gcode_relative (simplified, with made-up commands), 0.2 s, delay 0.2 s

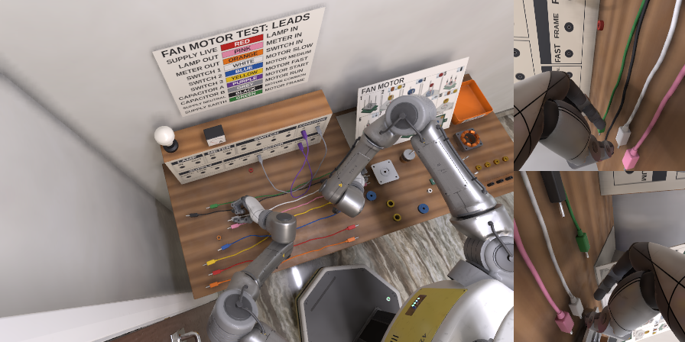R 430 -377 38, -40 -63 -67, 85 -53 0, 9, tips 16 33 134, 17 69 136, 7 47 80, -11 43 71. L 697 50 38, 43 60 -67, -82 58 0, 9, tips 16 -33 135, 17 -68 136, 7 -47 80, -11 -43 71. Base. Camera 480 174 1187, 22 -25 -94, -77 -64 -1

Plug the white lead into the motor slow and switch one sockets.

T1 G91 G1 X0.3 Y-0.4 Z-6.0 A0.0 B0.0 C0.0 S9.3
T2 G91 G1 X0.0 Y-0.1 Z-5.4 A0.0 B0.2 C0.1 S9.0
